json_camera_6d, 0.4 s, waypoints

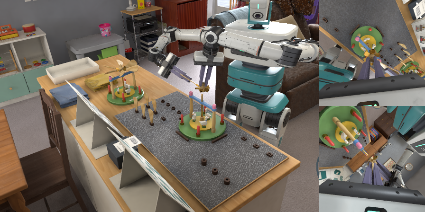R 147 -137 1387, 70 55 -45, 52 -83 -20, 3. L 214 -111 1327, -6 73 69, -100 -4 -4, 15. Base. Camera 889, -7 -85 -52
{"right": {"position": [0.147, -0.137, 1.387], "rotation": [0.487, 0.099, 0.868, 0.525, -0.827, -0.200], "gripper": 0.003}, "left": {"position": [0.214, -0.111, 1.327], "rotation": [0.006, 0.687, -0.726, -0.998, -0.037, -0.043], "gripper": 0.015}, "base": [0.000, 0.000, 0.000]}

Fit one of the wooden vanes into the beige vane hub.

{"right": {"position": [0.151, -0.134, 1.385], "rotation": [0.487, 0.099, 0.868, 0.525, -0.828, -0.200], "gripper": 0.000}, "left": {"position": [0.214, -0.111, 1.327], "rotation": [0.006, 0.687, -0.726, -0.998, -0.037, -0.043], "gripper": 0.000}, "base": [0.000, 0.000, 0.000]}
